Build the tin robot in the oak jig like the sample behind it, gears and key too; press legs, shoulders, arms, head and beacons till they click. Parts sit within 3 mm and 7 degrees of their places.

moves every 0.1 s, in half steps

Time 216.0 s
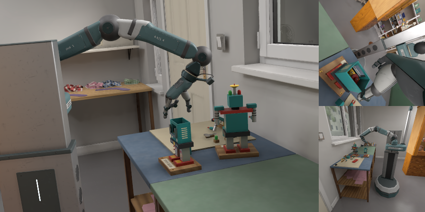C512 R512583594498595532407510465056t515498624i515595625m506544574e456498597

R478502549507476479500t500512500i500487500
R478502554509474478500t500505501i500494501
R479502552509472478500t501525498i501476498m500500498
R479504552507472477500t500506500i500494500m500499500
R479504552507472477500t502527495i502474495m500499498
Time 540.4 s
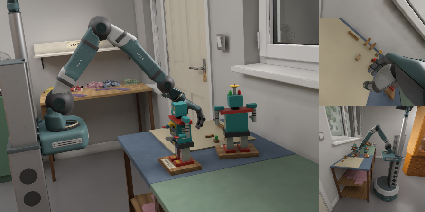C512 R531613644499600500598501520029t515525625i523568625m506569625e443497622

hold
hold
hold
R533500500
R570500501500502500500
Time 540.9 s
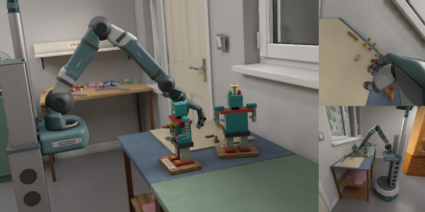C512 R533613644500600500598500520029t515525625i523568625m506569625e445498622

R592502503
R594500502501502498500
R579498503500502497500
R557500501
R528500499
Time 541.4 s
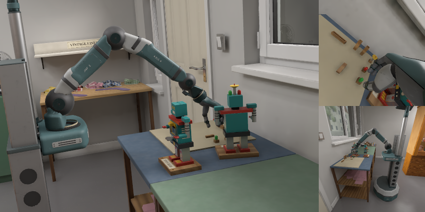C512 R555613645500600499598501518029t515525625i523568625m506569625e457509623

R508500499
R500498500
hold
R500504500
R500524500
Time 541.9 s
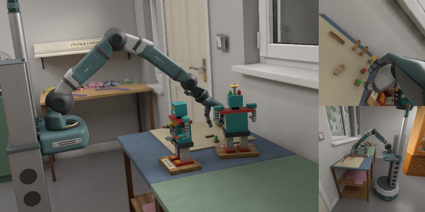C512 R556613645500600500598500518029t515525625i523568625m506569625e457510623

R500546500
R500556500502502501500
R500550500
R498540499
R498530499
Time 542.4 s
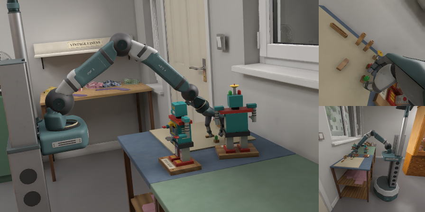C512 R556625645500600500599500517029t515525625i523568625m506569625e462516624

R500516500
hold
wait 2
Rt500506500i500496500m500496500
hold
Rt500506500i500495500m500495500
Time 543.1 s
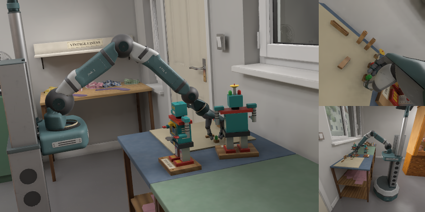C512 R556627645500600500599500517022t515529625i523565625m506566625e463517624

Rt500505500i500495500m500495500
Rt500505500i500495500m500495500
Rt500505500i500495500m500495500
Rt500505500i500495500m500495500
Rt500505500i500495500m500495500
